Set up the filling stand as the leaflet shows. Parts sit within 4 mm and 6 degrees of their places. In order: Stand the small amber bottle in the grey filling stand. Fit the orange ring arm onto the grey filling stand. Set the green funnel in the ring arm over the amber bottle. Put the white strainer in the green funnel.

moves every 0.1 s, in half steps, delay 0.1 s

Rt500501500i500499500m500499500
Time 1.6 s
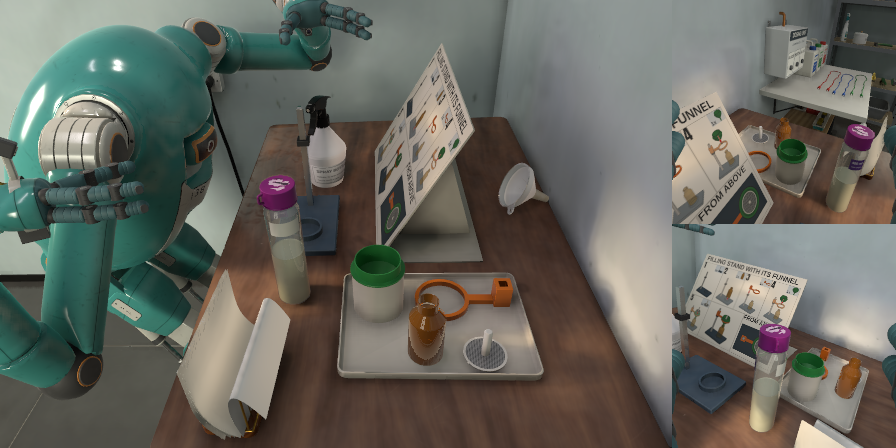C537 R427583385590507544544479413126t500425646i512574647m488574647e387652368 L488567475534510406406497466126t500575645i512426647m488426647e476610585

R512504496498500503500t500509500i500491500m500491500e492500502 L508494503498498503500
R534510489497500508500t500512500i500488500m500488500e482500502 L521486505493498507500
R557518484495500514500t500511500i500489500m500489500e467492499 L536476508488496514500
R579524477492500522500t500508499i500490499m500490499e469482486 L549468514483494517500
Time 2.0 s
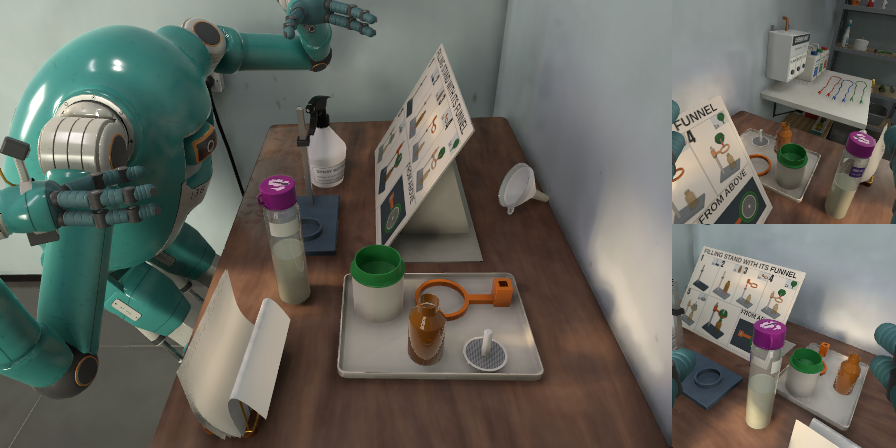C537 R432585384589511544545480413112t500435646i512564647m488564647e385652369 L491565476534508406407492465126t500575645i512426647m488426647e476611585

R591528473491500528500t500507500i500489500m500489500e494468467 L557466520481494521500
R596530474490500529500t500506500i500489500m500489500e515460454 L560470522480494522500
R598530475488500531500t500506500i500488500m500488500 L558474521480494522500
R598528475487500533500t500507500i500490500m500490500 L554478520481494524500
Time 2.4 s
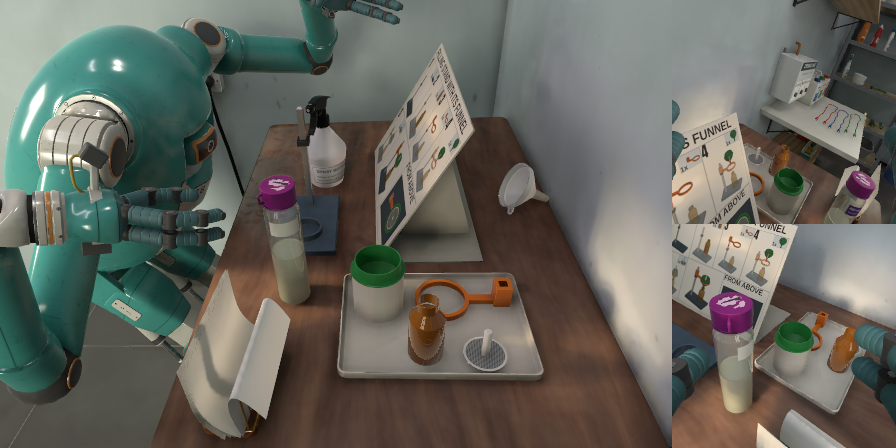C537 R451592378584532544550484415091t500443646i512551647m488551647e383646362 L504558480538501407411472463126t500575645i512426647m488426647e476612583

R595528476486502534500t500508500i500496500m500496500 L545482519484496520500
R592528479486502534500t500508500i500496500m500496500 L533488516488498514500
R593526482486502534500i500500499m500500499 L519494511493498507500
R593526484484502533500t500504500i500493499m500493499 L509498504
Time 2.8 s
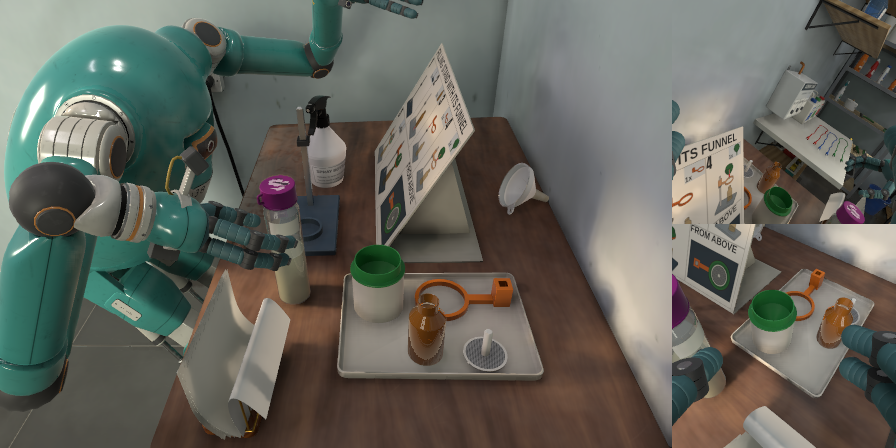C537 R472599373572557540554489417075t500452646i512544647m488544647e390632350 L513554484540496409417456465126t500575645i512426647m488426647e477614582

R594528490486502531500t500501500i500499500m500499500
R597530497487502533500t500499500i500499501m500499501e565408472 L500502500500500500500
R590530499487502530500t500510499i500493500m500493500e570416483
R581526502489502524500t500503500i500501500m500501500e566422492
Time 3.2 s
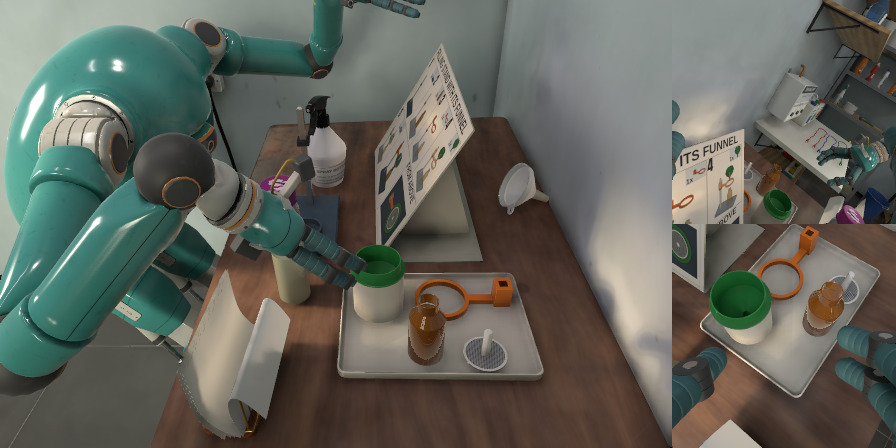C537 R492606371555577533556495417071t500454646i512542647m488542647e402611342 L513554484541496409417456465126t500575645i512426647m488426647e477615582

R573524507490502522500e562428499
R572522501491502520500e570440507
R573524497492502519500e581464517
R571522496491502516500e583480524
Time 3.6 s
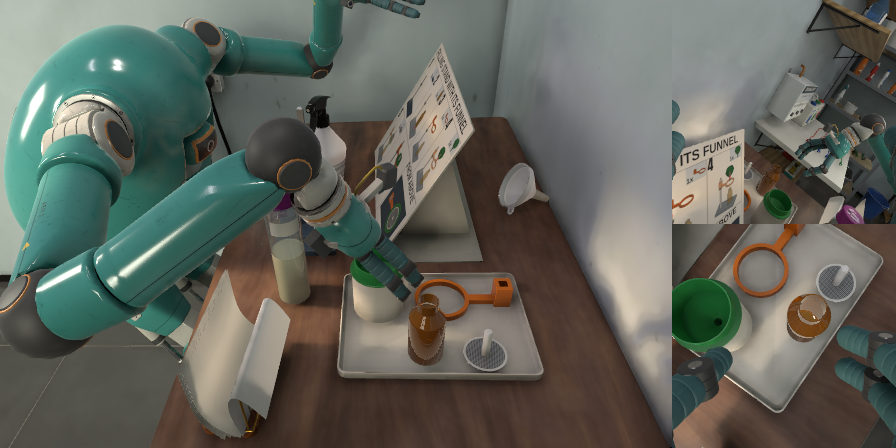C537 R508612371541588526556499417068t500457646i512542647m488542647e417596342 L513554484541496409417456465126t500575645i512426647m488426647e477615582

R561518496494502513500e571490524
R544514496494500508500e553502522
R523508499e528504512
hold
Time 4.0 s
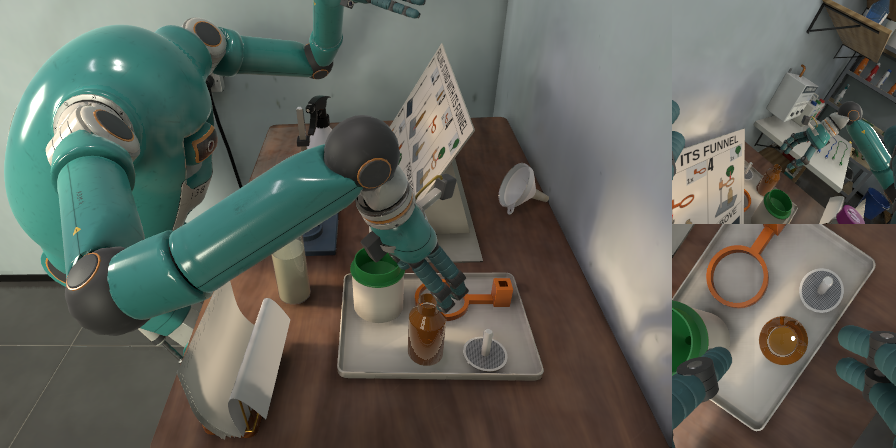C537 R519616370532592522556500417069t500457646i512542647m488542647e433594347 L513554484541496409417456465126t500575645i512426647m488426647e477615582

hold
hold
R501518503
R503540507 L500500500
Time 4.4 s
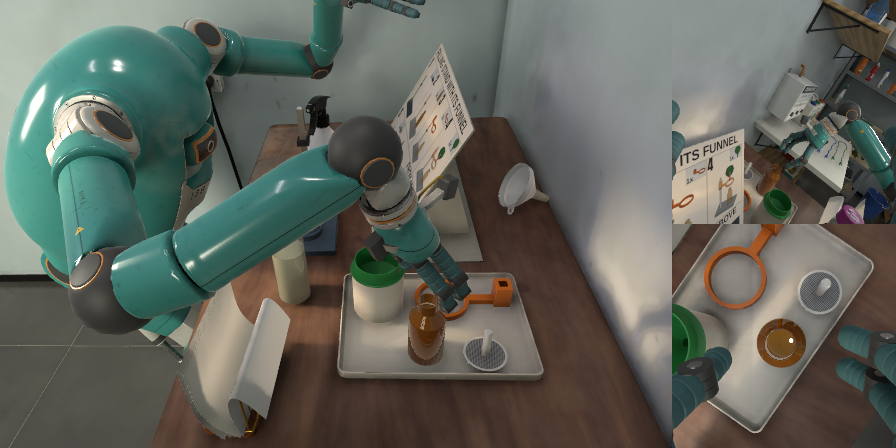C537 R520616371533592522556500417069t500457646i512542647m488542647e433594347 L513554484541496409417456465126t500575645i512426647m488426647e477615582

R503556507502500501500
R504560505t500504500i500496500m500496500
R502562504t500512500i500488500m500488500
R499558502i500488500m500488500
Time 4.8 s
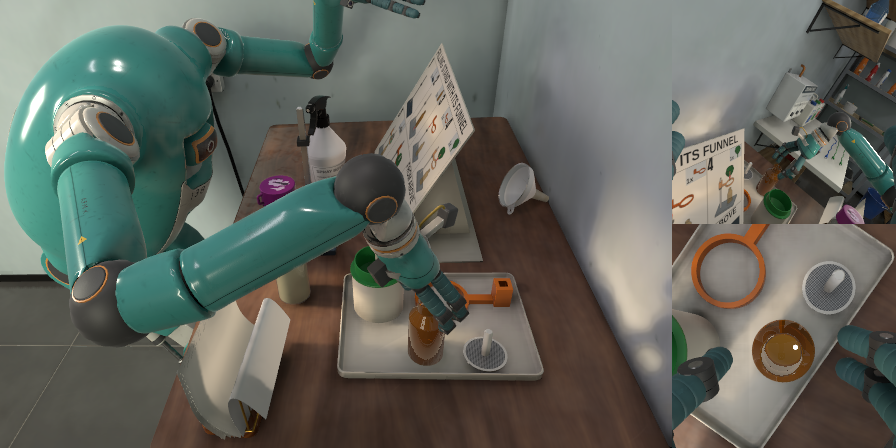C537 R521629372533592522556500417066t500459646i512541647m488541647e432599347 L513554484541496409417456465126t500575645i512426647m488426647e477615582

R500546500t500512500i500488500m500488500
R500532500t500503499i500498500m500498500
R500518500t500507498i500495499m500495499
Rt500513496i500491498m500491498
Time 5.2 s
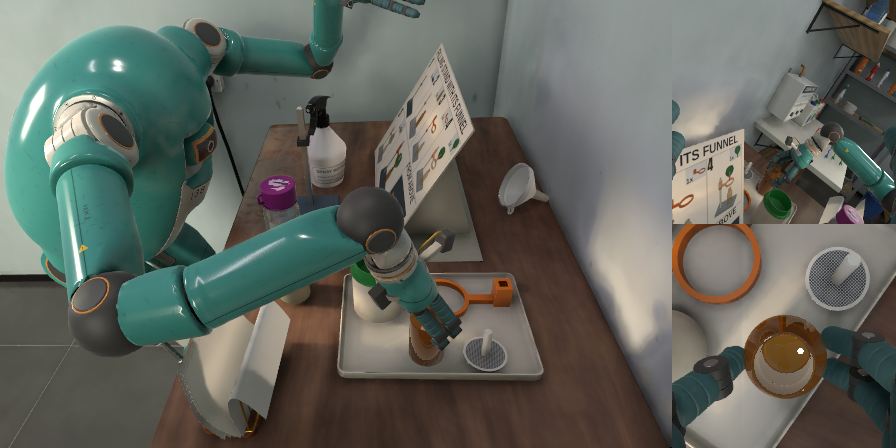C537 R520637372533592522556500417047t500468646i512532647m488532647e430602346 L513554484541496409417456465126t500575645i512426647m488426647e477615582

Rt500516496i500488498m500488498
hold
R500498500t500515496i500487497m500488497
R500478500
R499454502500504500500t500515496
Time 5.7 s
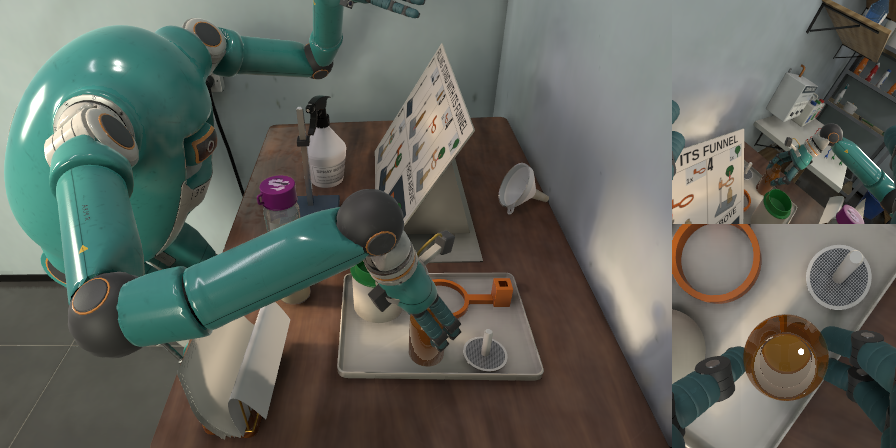C537 R520638372533592522556500417044t500470645i512530647m488530646e430603347 L513554484541496409417456465126t500575645i512426647m488426647e477615582

R497426508500512500500
R493408514500520500500
R484404530500528500500
R477412547500532500500
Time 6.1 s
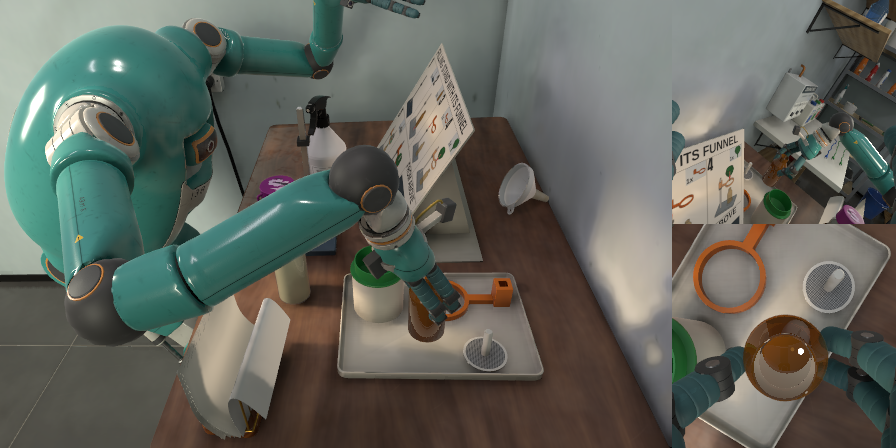C537 R520623373534592520549500413044t500470645i512530646m488530646e431596346 L513554484541496409417456465126t500575645i512426647m488426647e477615582

R472428566500532500500
R468442578500534500500e531484514
R468458585500536500500e535482517
R470472589502536501500e537466521
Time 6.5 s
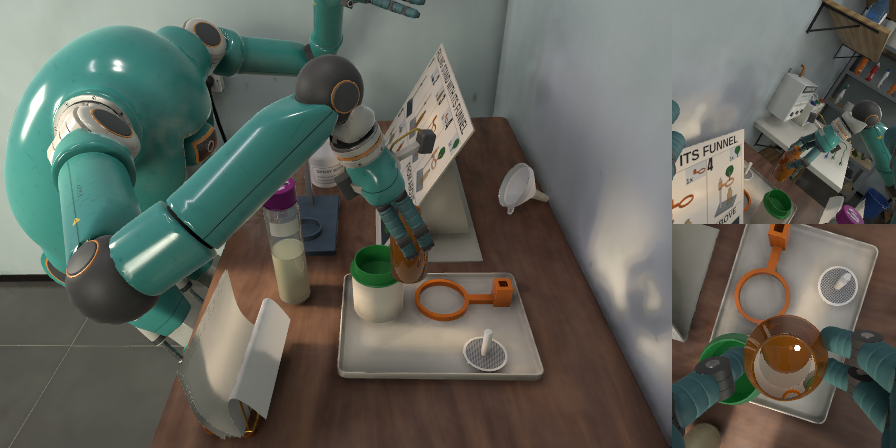C537 R513607387538592510525500403044t500470645i512530646m488530646e435590348 L513554484541496409417456465126t500575645i512426647m488426647e477615582

R472484593502536501500e540460523
R472494593502536501500e546458529
R472504593502536501500e549456534
R472508590500536500500e554452542
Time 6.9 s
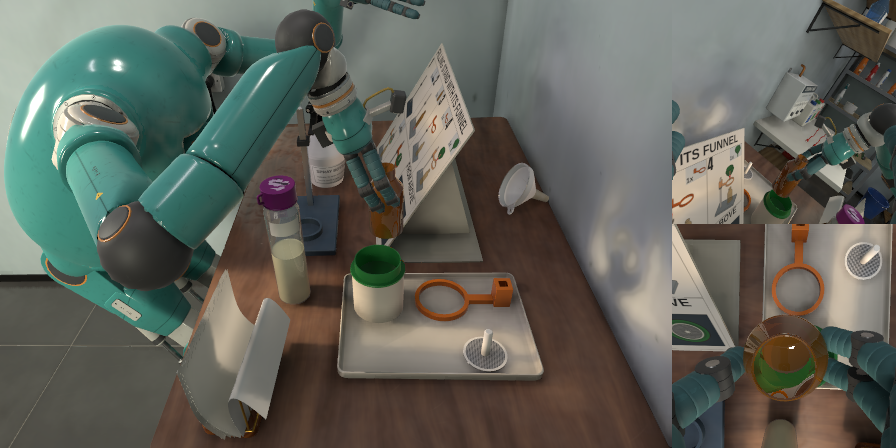C537 R507603407539592499498500400044t500470645i512530646m488530646e444582353 L513554484541496409417455465126t500575645i512426647m488426647e477615582

R469520588500536500500e554454549 Le498500499
R465526585503536499500e548452553
R454536580502538501500e547456555
R444542573502536501500e542454558
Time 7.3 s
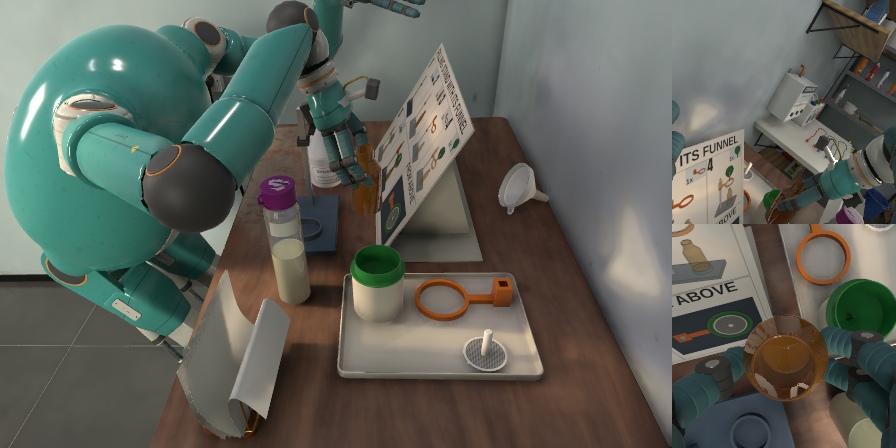C537 R500607426538592489471500404044t500470645i512530646m488530646e456572363 L513554484541496409417456465126t500575645i512426647m488426647e477615582

R436548565502534501500e537454562
R431550557500534500500e538462568
R430552549500532500500e538476568
R432550543502528501500e537494567
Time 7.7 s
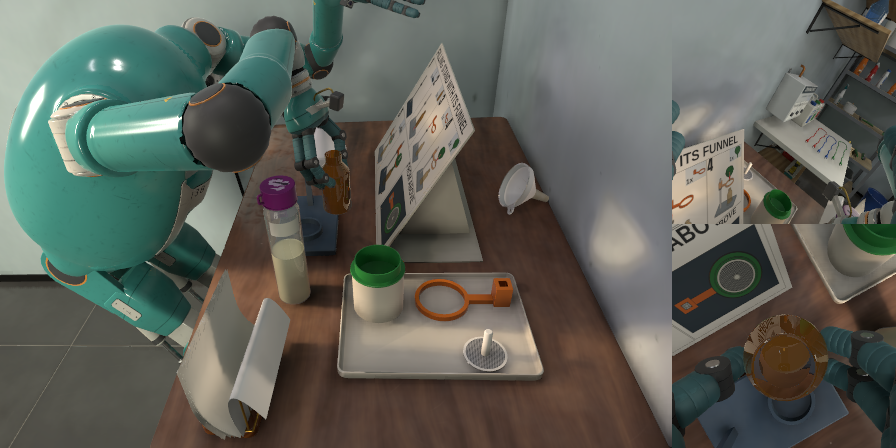C537 R486617440534592479447500415044t500470645i512530646m488530646e465562378 L513554484541495409417456465126t500575645i512426647m488426647e477615582

R441540532502522501500
R456530521502514501500
R478516511502508501500
hold
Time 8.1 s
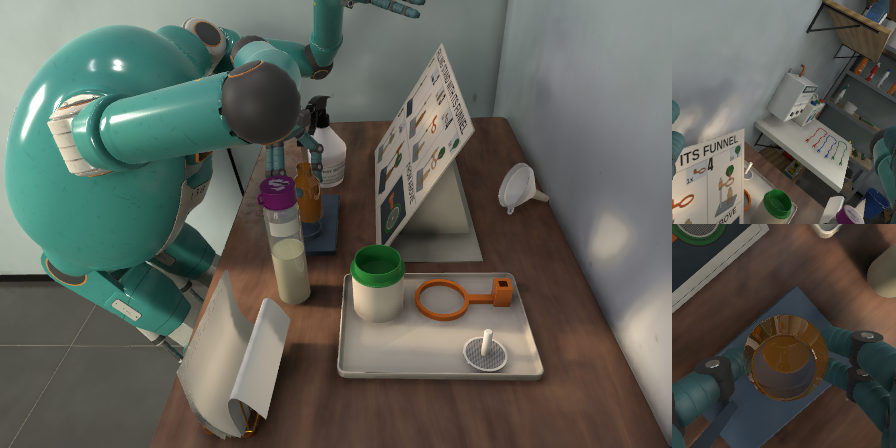C537 R474626447530592474434500425044t500470645i512530646m488530646e472562390 L513554484541496409417456465126t500575645i512426647m488426647e477615582

hold
hold
R497512501
R496524499
